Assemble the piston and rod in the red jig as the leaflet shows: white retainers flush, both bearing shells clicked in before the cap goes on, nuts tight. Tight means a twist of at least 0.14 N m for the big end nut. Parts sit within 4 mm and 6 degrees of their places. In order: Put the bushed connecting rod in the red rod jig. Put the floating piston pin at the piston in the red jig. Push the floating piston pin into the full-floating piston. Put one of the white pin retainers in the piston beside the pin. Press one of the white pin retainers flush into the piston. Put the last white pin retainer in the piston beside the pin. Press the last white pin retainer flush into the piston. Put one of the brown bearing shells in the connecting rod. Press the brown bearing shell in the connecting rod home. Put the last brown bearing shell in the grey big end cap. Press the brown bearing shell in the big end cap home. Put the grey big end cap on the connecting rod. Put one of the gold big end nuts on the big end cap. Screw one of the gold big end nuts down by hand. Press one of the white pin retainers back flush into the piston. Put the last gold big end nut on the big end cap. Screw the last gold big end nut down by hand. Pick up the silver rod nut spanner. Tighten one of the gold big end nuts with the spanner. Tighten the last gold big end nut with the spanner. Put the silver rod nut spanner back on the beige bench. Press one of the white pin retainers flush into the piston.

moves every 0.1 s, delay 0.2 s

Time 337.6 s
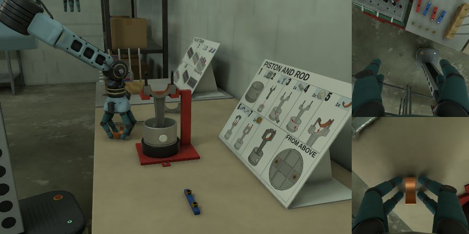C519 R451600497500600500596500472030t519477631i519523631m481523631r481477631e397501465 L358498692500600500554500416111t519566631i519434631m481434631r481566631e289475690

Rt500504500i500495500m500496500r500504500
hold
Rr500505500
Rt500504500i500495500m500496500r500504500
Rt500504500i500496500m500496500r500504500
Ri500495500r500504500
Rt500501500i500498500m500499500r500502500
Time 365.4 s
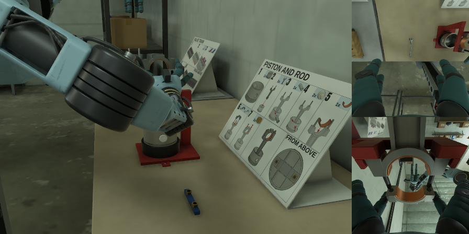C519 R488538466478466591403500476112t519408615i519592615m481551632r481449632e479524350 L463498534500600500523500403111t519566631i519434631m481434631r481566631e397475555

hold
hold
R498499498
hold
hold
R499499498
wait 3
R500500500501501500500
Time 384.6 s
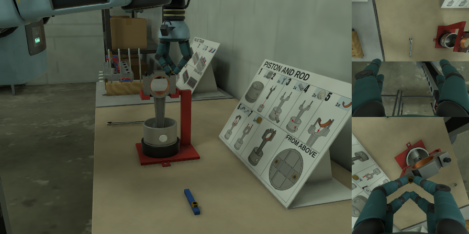C519 R500539473500600500405500531008t519489630i519513630m481504630r481493630e486487397 L463498534500600500523500403111t519566631i519434631m481434631r481566631e397475555

R506500493500560500500
R506500491500571500500
R505500489500576500500
R503500488500578500500e502495489
R500500487500579500500e502493488
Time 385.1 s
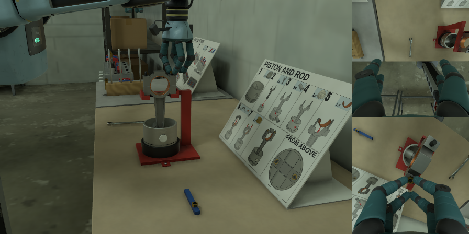C519 R502539471500600500442500581008t518488630i519512630m481504630r481493630e486486396 L463498534500600500523500403111t519566631i519434631m481434631r481566631e397475555

R498500487500579500500
R495500488500577500500
R495500490500567500500
R496500492500554500500
R497500495500535500500
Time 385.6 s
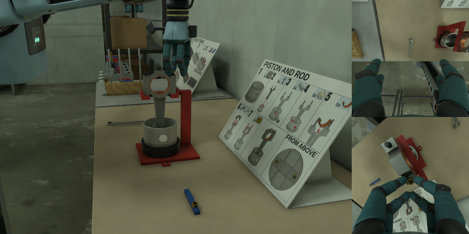C519 R502539466500600500540500592012t518487631i519514631m481504630r481493630e487484391 L463498534500600500523500403111t519566631i519434631m481434631r481566631e397475555

hold
hold
R498500499500503500500
hold
hold
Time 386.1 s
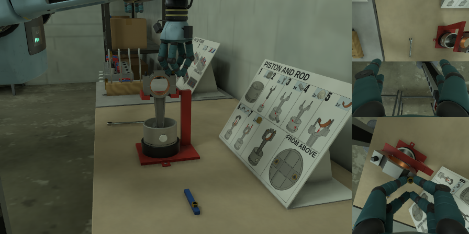C519 R501539465500600500572500569009t518487630i519513630m481504630r481493630e488484389 L463498534500600500523500403111t519566631i519434631m481434631r481566631e397475555

hold
Rt500506497i500491496m500490495r500510495
Rt500502500i500497499m500497499r500503499
Rt500499500i500501500m500501500r500499500
Rt500497500i500503500m500503500r500497500
Rt500495500i500504500m500504500r500496500
hold
Ri500501500
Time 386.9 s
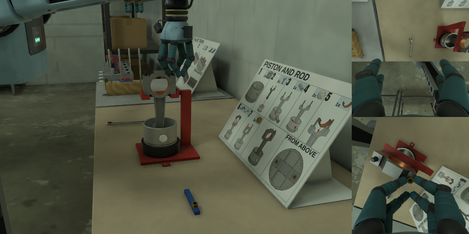C519 R501539465499600500573500569012t518487630i519515630m481507631r481491631e488484389 L463498534500600500523500403111t519566631i519434631m481434631r481566631e397475555

Rt501495501i500499500
Ri500498500
R498498499t501494502
R497495499
R497492499t500494502e498493501
R496489499500498500500t500494501e498492502
R494485501500491500500
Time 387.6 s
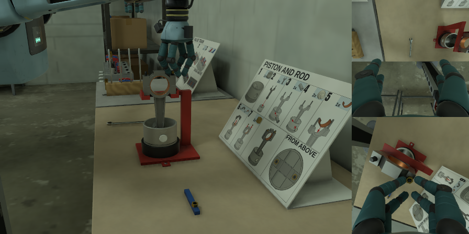C519 R501539465499600500573500568015t518484630i519515630m481509631r481488631e488484389 L463498534500600500523500403111t519566631i519434631m481434631r481566631e397475555

R490482504500481500500
R484479508500470500500
R481479510500464500500t500502500i500501500m500507500r500496500
R482481511500465500500t500504500r500495500
R485485509500470500500m500507500
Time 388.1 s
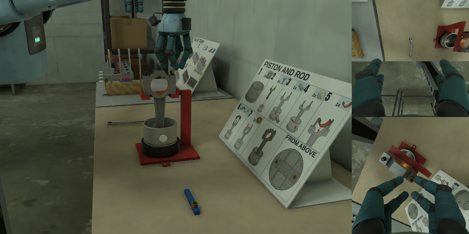C519 R499534466500600500562500579020t518479631i519515630m481509631r481488631e487481391 L463498534500600500523500403111t519566631i519434631m481434631r481566631e397475555

R490490505500480500500i500501500
hold
hold
hold
hold
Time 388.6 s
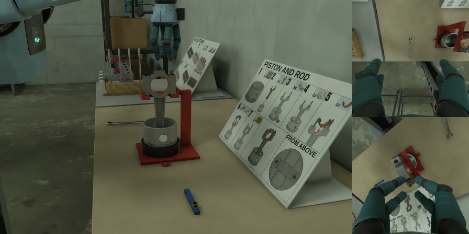C519 R493528470500600500529500596017t518483631i519516630m481517631r481484631e486480394 L463498534500600500523500403111t519566631i519434631m481434631r481566631e397475555

hold
Rt501503501i500500501m500500501r500500501
Rt501514501i500498504m500496502r500502503
Rt500532498i500496507m500500507r500504507
Rt500547488i500494508m500494507r500506508
Rt500540485i500499506m500495506r500501507
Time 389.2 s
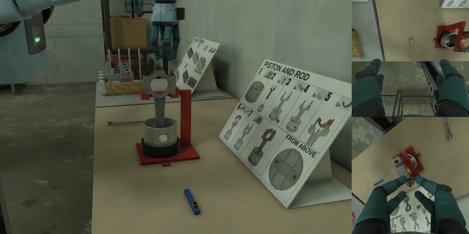C519 R493528470500600500529501596010t519490632i519516633m481516632r481484632e486480394 L463498534500600500523500403111t519566631i519434631m481434631r481566631e397475555

Rt500527486i500493502r500504503
Rt500520486i500487499m500496501
Rt500515488i500484499m500496500
Rt500515487m500499500
R498501498501493500500i500484499r500499500
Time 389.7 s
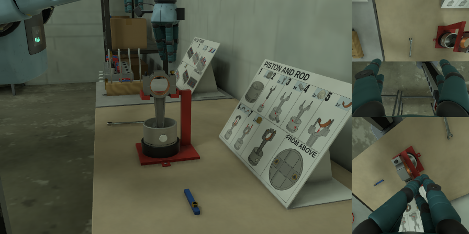C519 R493528470500600500529501596000t519519629i519530641m481511640r481488640e486480394 L463498534500600500523500403111t519566631i519434631m481434631r481566631e397475555

R498504495501482500500t500516486i500484499r500501500e501500497
R498509493501468500500t500514487i500486499
R499514490500456499500t500515486
R499516490500458499500t500512488i500487500
R499514493500470500500t500513487i500487499
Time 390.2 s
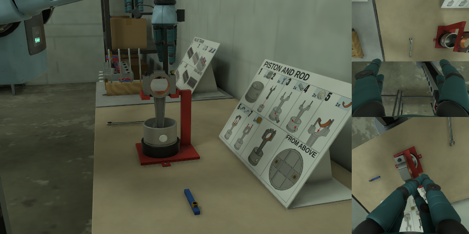C519 R493530469500600500509500600000t519519628i519530641m481510639r481490640e486480393 L463498534500600500523500403111t519566631i519434631m481434631r481566631e397475555

R499510496t500513487i500482499
Ri500487499
Rt500513488i500489500
hold
Rt500513489i500491500
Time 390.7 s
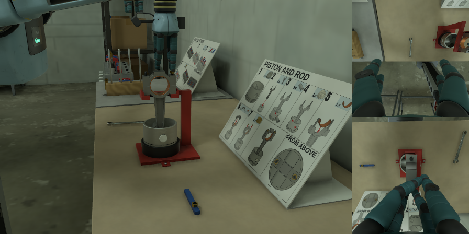C519 R493534467500600500477500597000t519518627i519529641m481510639r481490640e487483390 L463498534500600500523500403111t519566631i519434631m481434631r481566631e397475555

Rt500512489i500489500
hold
R499502499t500511490
R499505499i500490499
R499506501500512500500i500491499
R499505504500534500500t500511490i500492498r500503499
R500505507500555500500t500511491e497497509
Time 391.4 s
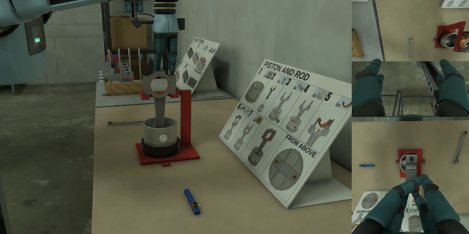C519 R493535467500600500478500598000t519517627i519529641m481511640r481489640e487484391 L463498534500600500523500403111t519566631i519434631m481434631r481566631e397475555

R501504510500568500500i500491498r500503499e496495512
R504503510500574500500i500489498m500498500r500500499e495493512
R506502509500576500500i500487498r500501499
R508501508501577499500i500491499m500496499
R509500506501577499500t500509492m500495499r500503500
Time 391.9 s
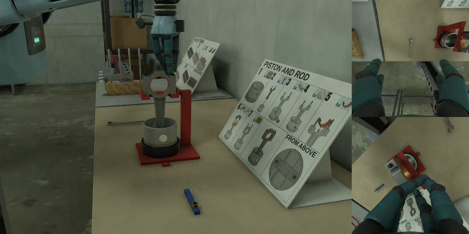C519 R494536471500600500548500588000t519519625i519529640m481514640r481487640e486482394 L463498534500600500523500403111t519566631i519434631m481434631r481566631e397475555

R509500503501577499500i500491500m500495499e497495508
R511500501500577500500m500495499r500504500e496493506
R511500499500576500500m500494499r500504499
R511500497500576500500r500506499
R509500496500564499500m500493499r500507499
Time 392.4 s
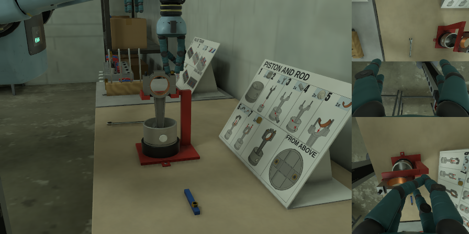C519 R498536473500600499600500494000t519520624i519530640m481513640r481487640e485480398 L463498534500600500523500403111t519566631i519434631m481434631r481566631e397475555

R505500496501543499500m500494499
R502497497i500489499m500495499
R500493498m500494499r500508498
R498491500500491500500r500509498
R494493501500467500500t500509493i500490499
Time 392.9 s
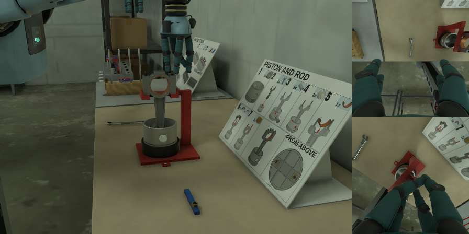C519 R501536472500600500581500442000t519520624i519530640m481513640r481487640e485479397 L463498534500600500523500403111t519566631i519434631m481434631r481566631e397475555

R491496502500445500500m500494498r500505499e499501503
R488499501500432500500m500501500r500499500
R487499499500426500500i500490499m500505501
R487499497500424500500t500508494i500490498m500502500
R488499494500424500500m500501500r500497501e503505495
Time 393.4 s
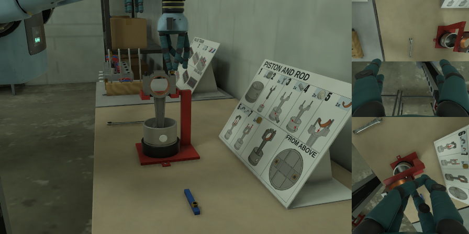C519 R498534473500600500600500501000t519520624i519530640m481509639r481493639e485479397 L463498534500600500523500403111t519566631i519434631m481434631r481566631e397475555

R489499493500424500500i500490499e503504493
R491500491500424500500t500508493e503503491
R492500489500424500500i500489500
R494500488500423501500t500507493r500499500
R496499487500423501500r500499500
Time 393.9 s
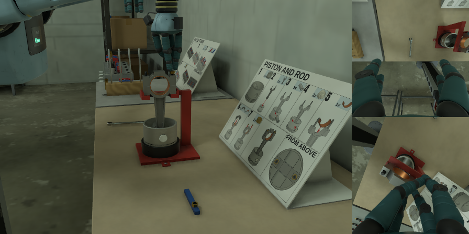C519 R494534471501600500560499580000t519521624i519531639m481510639r481489640e486481395 L463498534500600500523500403111t519566631i519434631m481434631r481566631e397475555

R498499488500435500500r500501500
R499499492500457500500e502502495
R499502495t500508494r500501500
R499506498
R499508500499510500500
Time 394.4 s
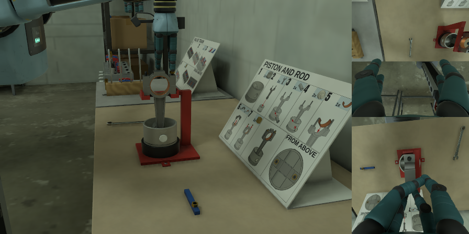C519 R493534467500600501478499598000t519521624i519530640m481510639r481490640e488483390 L463498534500600500523500403111t519566631i519434631m481434631r481566631e397475555

R499507504500534500500i500489499r500503499
R500505507500555500500
R501504510500568500500t500508494r500503499e496497513
R503503510500574500500r500500499e495494514
R506502510500577500500t500508493r500501500e495495513
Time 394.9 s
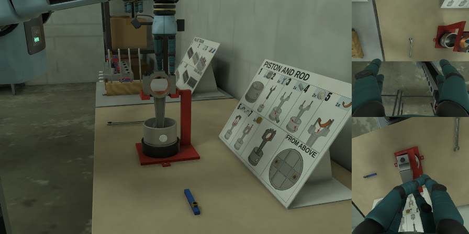C519 R493536469500600501511499599000t519521624i519530640m481513640r481489640e487484391 L463498534500600500523500403111t519566631i519434631m481434631r481566631e397475555

R507501508500577500500e495495511
R509499506501577500500m500496499r500505499e496495510
R509499503501576499500m500495499e497496508
R511500501501577499500r500504499e497495505
R511500499500577499500i500489499r500505499
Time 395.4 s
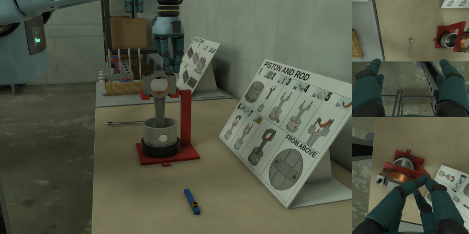C519 R496536472500600500590500544000t519521624i519530640m481513640r481487640e485482396 L463498534500600500523500403111t519566631i519434631m481434631r481566631e397475555

R511500497500577500500
R509500496500564500500t500507494m500494499
R506500496501543499500m500493499r500506499
R502497497r500507499
R500493498m500492498r500508498
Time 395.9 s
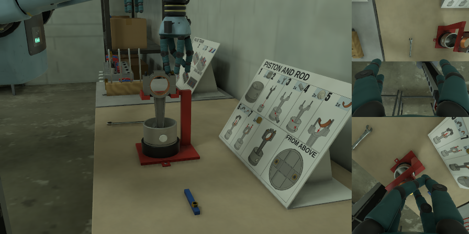C519 R500537472500600499587500451000t519521624i519530640m481513640r481487640e485480397 L463498534500600500523500403111t519566631i519434631m481434631r481566631e397475555

R497491500500490500500m500495499
R494492501500467500500r500509498e499498504
R491496502500445500500m500493499e499500503
R489498501500432500500t500507493m500499500r500500501e500502501
R487499499500426500500i500489500m500501500r500497501e502506499
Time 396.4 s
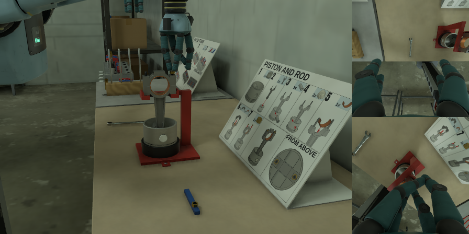C519 R500535472500600500590499456000t519521624i519530640m481509639r481493639e485479397 L463498534500600500523500403111t519566631i519434631m481434631r481566631e397475555

R487499497500424500500m500502500e503507498
R488500495500424500500m500503500r500498500e503506495
R489500493500424500500t500508494i500489499r500498500e503504493
R490500491500424500500m500501500
R492499489500424500500r500499500
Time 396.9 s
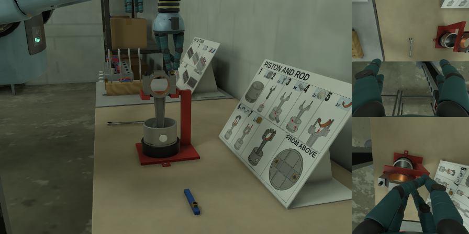C519 R495534472501600500581499558000t519520624i519530640m481510639r481491639e485481396 L463498534500600500523500403111t519566631i519434631m481434631r481566631e397475555

R494499488500423501500
R497500486499423500500t500508494e504506490
R498500488499435500500i500489498
R499500491499457500500
Ri500489499
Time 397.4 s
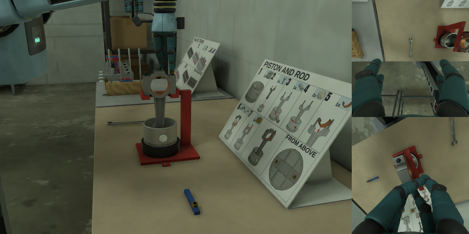C519 R493534468500600501504499600000t519521624i519530640m481510639r481490640e487483392 L463498534500600500523500403111t519566631i519434631m481434631r481566631e397475555

R499499498
Rt500507494
hold
Rt500507493i500488500
R499502498
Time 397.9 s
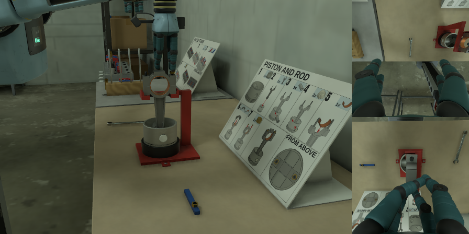C519 R493534467500600500476500597000t519522624i519531639m481510639r481490640e487483391 L463498534500600500523500403111t519566631i519434631m481434631r481566631e397475555

R499506498t500507494
R499508501501512500500t500507494
R499506504501534500500
R500504508500555500500i500489499e497498510
R501503510500568500500e496496513
R504502510500574500500t500508494i500489498e495494513
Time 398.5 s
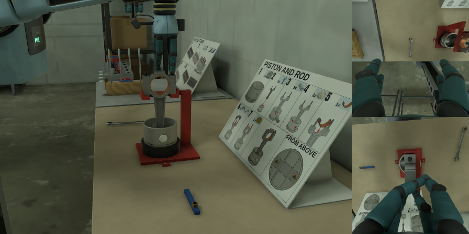C519 R493536468500600501486499599000t519521624i519531640m481511640r481489640e488484391 L463498534500600500523500403111t519566631i519434631m481434631r481566631e397475555

R506501509500577500500r500503500e495494512
R507501507501577500500m500496500
R509500505501577500500r500506499
R509500503501576500500m500495499
R510500502500577500500t500506494i500488500r500506499e496495507
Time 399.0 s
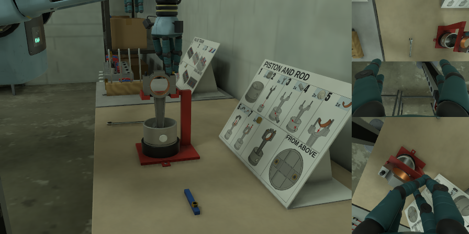C519 R495537472500600500573500569000t519522624i519531639m481513640r481486640e486482395 L463498534500600500523500403111t519566631i519434631m481434631r481566631e397475555

R511501499500576499500m500494499
R511500497500577499500
R509500496500564499500r500506498
R506500496501543499500t500507494m500493498r500507498
R503498497m500492498r500507498
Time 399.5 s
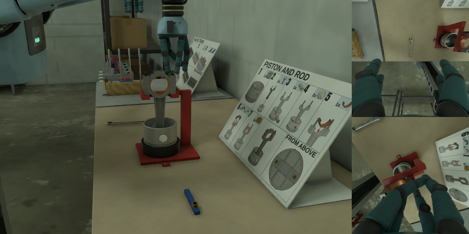C519 R499537473500600499594500465000t519521623i519531640m481514640r481488640e485480397 L463498534500600500523500403111t519566631i519434631m481434631r481566631e397475555

R501493498m500493498r500507498
R498491500500490500500m500493498
R494492501500467500500m500493498e499498503
R490496502500445500500t500507495i500489499m500494499r500507498e500502503
R488499501500432500500m500501501r500500501e500502500
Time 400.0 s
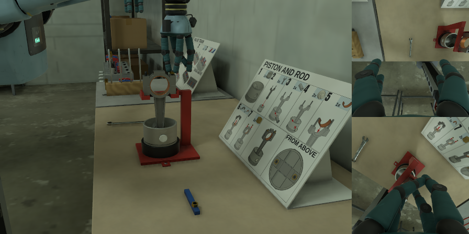C519 R501535472501600500582499442000t519521624i519531640m481510639r481489639e485480397 L463498534500600500523500403111t519566631i519434631m481434631r481566631e397475555

R487500499500426500500m500501500r500501500
R487500497500425500500i500489498m500503501r500500501
R488499495500424500500r500498500
R489499493500424500500e503504493
R490499491500424500500t500507494i500488499r500498500
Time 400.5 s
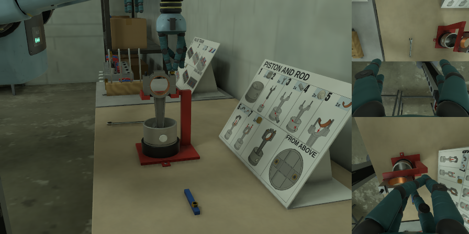C519 R497535473501600500598499521000t519522624i519531639m481508639r481493639e485481397 L463498534500600500523500403111t519566631i519434631m481434631r481566631e397475555

R492499489500424500500i500488500m500501500r500498500
R494500487499423500500m500501500r500498500
R497500486499423500500t500506494i500488500m500502500r500499500e504506490
R498500488499435500500e503504492
R499500492500457501500m500501500
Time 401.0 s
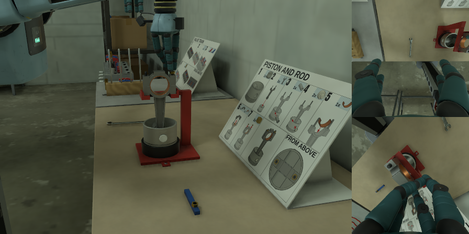C519 R494534470501600501534499594000t519522623i519532639m481511640r481490640e487483393 L463498534500600500523500403111t519566631i519434631m481434631r481566631e397475555

R499502496
R499506498
R499507501500510500500t500507495m500499500
R499506504500534500500i500488499
R500504507500555500500r500501500e497497511
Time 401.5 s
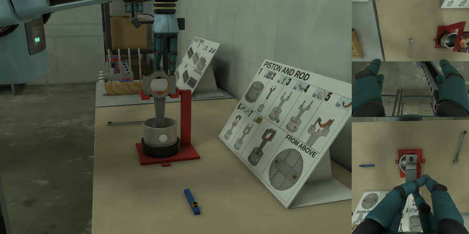C519 R493535467500600501477499597000t519522623i519531640m481512640r481489640e488484390 L463498534500600500523500403111t519566631i519434631m481434631r481566631e397475555

R501503510500568500500m500501500r500503499
R503501510500574500500i500488498m500499500
R505499509500576500500r500503499
R507499507500576500500r500505499e496496512
R509500506500576499500r500504499e495493510
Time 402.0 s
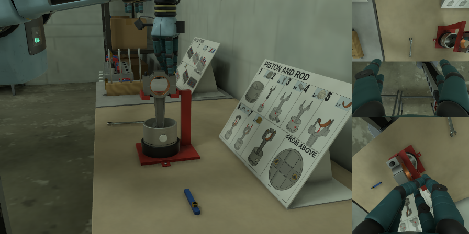C519 R494537470500600500540500592000t519522624i519531639m481514640r481486640e487484393 L463498534500600500523500403111t519566631i519434631m481434631r481566631e397475555

R510500504500576499500i500488499r500504499
R510500502501577499500i500488500m500498499r500505499
R511500500501577499500t500506494m500497499
R511500497501577499500i500488500e499495501
R510500496500564499500m500493498r500505499
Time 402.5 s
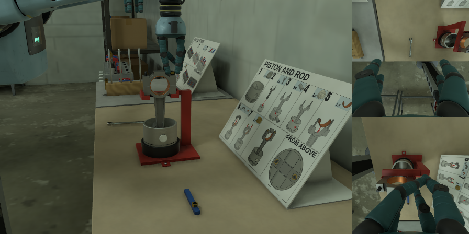C519 R498537473500600499600500505000t519522624i519531639m481515640r481488640e485482397 L463498534500600500523500403111t519566631i519434631m481434631r481566631e397475555

R506500496500543500500m500495498r500506499
R503498498m500495498r500506499
R501493499m500496499
R498491500500490499500i500488499m500493498r500508499
R494492501500467499500t500507495m500492499r500509498
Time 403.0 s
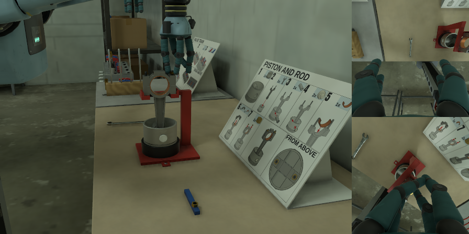C519 R501537472500600499582500442000t519522623i519531640m481514639r481487640e485480397 L463498534500600500523500403111t519566631i519434631m481434631r481566631e397475555

R491496501500445500500m500492499e499501501
R488499500500432500500m500497500r500501500
R487499499500426500500i500489498m500499500r500498500
R487499497500424500500m500501500r500498500
R488499495500424500500i500488498r500498500e503505495
